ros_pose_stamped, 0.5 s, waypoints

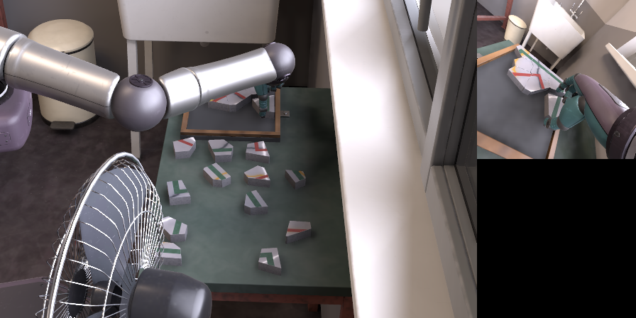R 669 122 44, 3 16 -99, 19 97 16, 45, tips 15 5 124, 15 88 126, 6 43 74, -10 41 66, -22 39 60. Base. Camera 235 -1382 1052, 20 77 -60, 97 -24 1
pose: {position: {x: 0.6694, y: 0.1220, z: 0.0435}, orientation: {x: 0.096, y: 0.992, z: 0.081, w: 0.007}}
gripper: {position: 0.0455}
thumb: {thumb_x: 0.0152, thumb_y: 0.0050, thumb_z: 0.1245}
index: {index_x: 0.0149, index_y: 0.0877, index_z: 0.1257}
middle: {middle_x: 0.0057, middle_y: 0.0432, middle_z: 0.0744}
ring: {ring_x: -0.0098, ring_y: 0.0405, ring_z: 0.0661}
little: {little_x: -0.0217, little_y: 0.0392, little_z: 0.0596}
base: {forward: 0.0000, left: 0.0000, turn_left: 0.000}

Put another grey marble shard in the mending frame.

pose: {position: {x: 0.6791, y: 0.1419, z: 0.0439}, orientation: {x: 0.096, y: 0.992, z: 0.081, w: 0.008}}
gripper: {position: 0.0456}
thumb: {thumb_x: 0.0152, thumb_y: 0.0051, thumb_z: 0.1245}
index: {index_x: 0.0150, index_y: 0.0875, index_z: 0.1257}
middle: {middle_x: 0.0057, middle_y: 0.0432, middle_z: 0.0745}
ring: {ring_x: -0.0098, ring_y: 0.0406, ring_z: 0.0662}
little: {little_x: -0.0212, little_y: 0.0392, little_z: 0.0590}
base: {forward: -0.0001, left: 0.0000, turn_left: 0.000}
